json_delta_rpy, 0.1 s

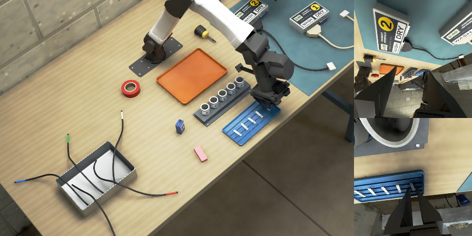R 484 -197 21, 36 3 -93, -9 100 -1, 16. L 220 73 129, 32 -51 -80, 93 31 17, 75. Camera 1232 -1024 1538, -49 32 -81, 66 75 -10

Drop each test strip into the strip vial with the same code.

{"right": {"position": {"x": 0.0, "y": -0.1, "z": -0.6}, "grip": 0.09}}
